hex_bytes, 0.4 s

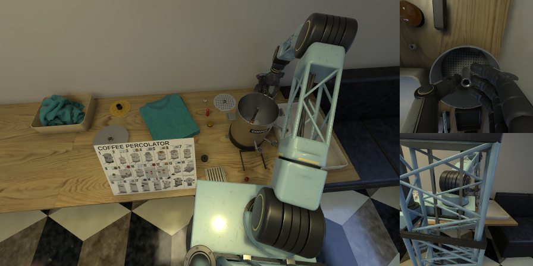R 433 864 830, -1 100 4, -9 -4 100, 18, tips 0 -22 176, 30 17 177, 0 19 178, -30 16 177. Base. Camera 926, 0 86 51, 100 0 0

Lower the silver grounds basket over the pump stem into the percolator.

800800800800800800FB38008008008007F18028007E87F98007F1802800800800
